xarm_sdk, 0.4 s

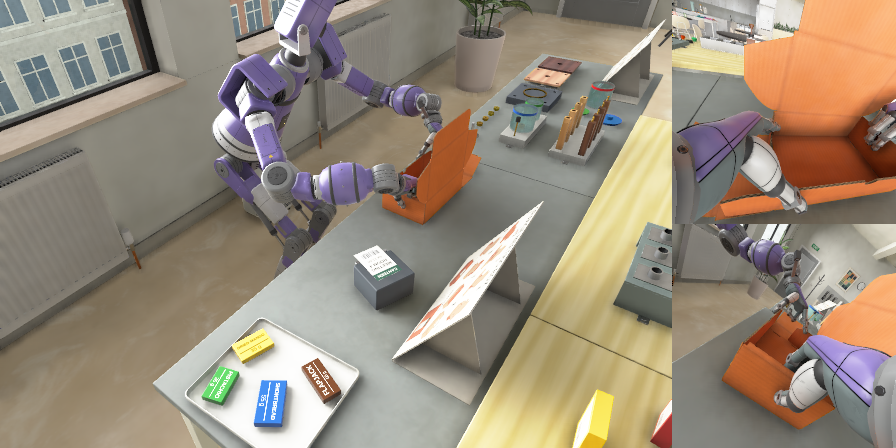R 564 -122 56, 5 21 -98, 17 96 21, 6, tips 14 35 124, 24 56 125, 7 57 125, -10 43 56. L 563 126 71, -12 -68 -72, -99 9 8, 96, tips 16 3 126, 24 -121 117, 3 -132 118, -10 -40 66. Base. Camera 970 -1257 925, -39 68 -62, 88 48 -3
right.set_servo_cartesian([563.6, -122.2, 55.6, 167.8, 0.9, 170.0])
right.set_gripper_position(55)
right.move_thumb(14.0, 35.5, 124.2)
right.move_index(23.5, 56.5, 124.7)
right.move_middle(6.9, 57.0, 124.7)
right.move_ring(-10.3, 43.4, 55.9)
left.set_servo_cartesian([563.4, 126.1, 70.6, 173.9, -43.4, -91.0])
left.set_gripper_position(850)
left.move_thumb(15.7, 2.5, 125.5)
left.move_index(24.0, -121.5, 116.7)
left.move_middle(2.8, -131.8, 118.3)
left.move_ring(-9.8, -40.4, 66.0)
base.move(0.0, 0.0, 0.0)

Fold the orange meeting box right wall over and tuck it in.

right.set_servo_cartesian([564.5, -122.3, 49.6, 169.1, -0.1, 169.6])
right.set_gripper_position(0)
right.move_thumb(21.1, 78.8, 98.1)
right.move_index(19.3, 37.1, 115.5)
right.move_middle(4.7, 39.6, 114.5)
right.move_ring(-10.3, 42.4, 56.9)
left.set_servo_cartesian([561.1, 125.4, 65.2, 171.7, -43.5, -90.1])
left.move_thumb(14.8, -0.9, 126.1)
left.move_index(13.2, -121.4, 116.5)
left.move_middle(10.8, -116.7, 125.0)
left.move_ring(-10.0, -40.3, 66.3)
